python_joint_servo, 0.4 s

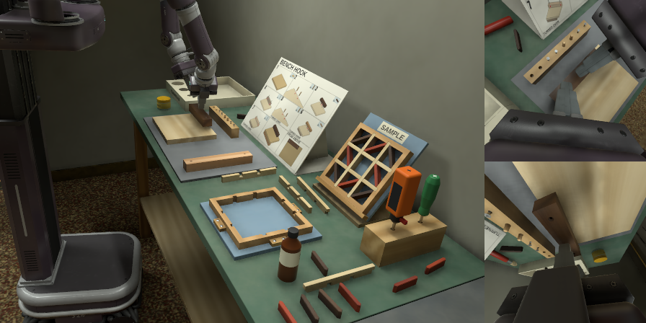R joints -19 67 32 56 -117 -31 -131, 474 59 98, -2 47 -88, -100 -5 -1, 0. L joints 2 44 58 75 132 30 5, 458 121 118, 39 -36 -85, -67 -74 1, 0. Torso joints 906. Base. Camera 335 -1444 637, 18 87 -45, 98 -17 6
right.servo_j([-0.330, 1.177, 0.563, 0.981, -2.047, -0.534, -2.287])
right.gripper.move(0.000)
left.servo_j([0.039, 0.770, 1.005, 1.312, 2.297, 0.526, 0.087])
left.gripper.move(0.000)
torso.move(0.906)
base.move(0.000, 0.000, 0.000)

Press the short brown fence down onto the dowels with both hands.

right.servo_j([-0.279, 1.055, 0.770, 0.970, -1.687, -0.461, -2.429])
left.servo_j([0.006, 0.853, 0.999, 1.226, 2.339, 0.516, 0.080])
